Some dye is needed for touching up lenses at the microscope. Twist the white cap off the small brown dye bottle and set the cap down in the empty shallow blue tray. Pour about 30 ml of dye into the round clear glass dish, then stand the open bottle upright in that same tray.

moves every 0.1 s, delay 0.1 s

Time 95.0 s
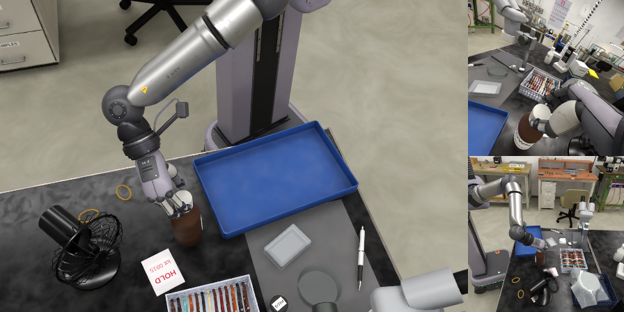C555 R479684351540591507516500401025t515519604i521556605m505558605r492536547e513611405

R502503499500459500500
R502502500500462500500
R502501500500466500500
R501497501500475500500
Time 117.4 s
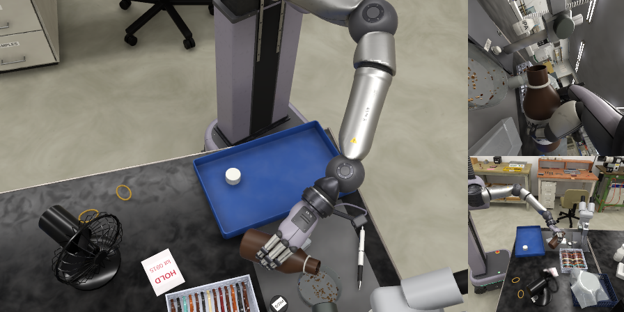C555 R522704334451586485452460422050t514508604i517568605m503571605r490570602e568642425

hold
hold
hold
hold
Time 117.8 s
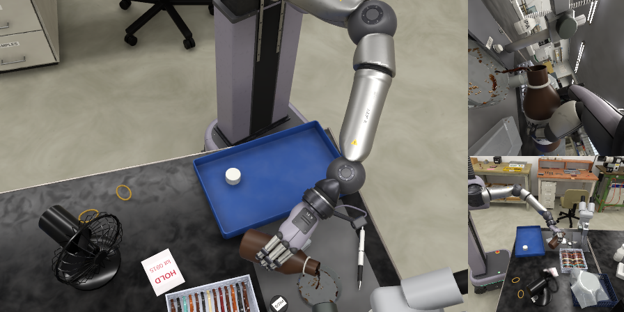C555 R522705334450585486453460421050t514508604i517568605m503571605r490570602e567642425

hold
hold
hold
hold
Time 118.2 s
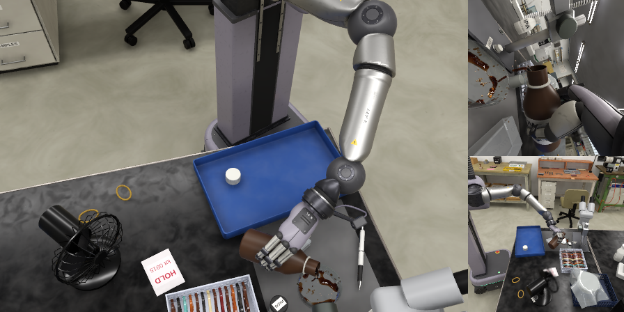C555 R522705334450586486453460422050t514508604i517568605m503571605r490570602e567642425

hold
hold
hold
hold
